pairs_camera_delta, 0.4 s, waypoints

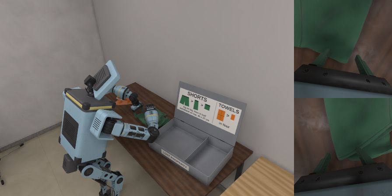R 43 239 1900, 8 74 67, 73 -50 46, 80. L -75 163 2041, 25 84 49, -73 50 -47, 80. Base. Camera 1267, -9 -84 -53

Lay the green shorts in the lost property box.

R: position x=+1 y=+22 z=+18 rotation rx=+0.1 ry=+0.1 rz=+0.0 | L: position x=+3 y=+25 z=+16 rotation rx=+0.0 ry=+0.0 rz=-0.1 | base forward=+0 left=+0 turn_left=+0.0
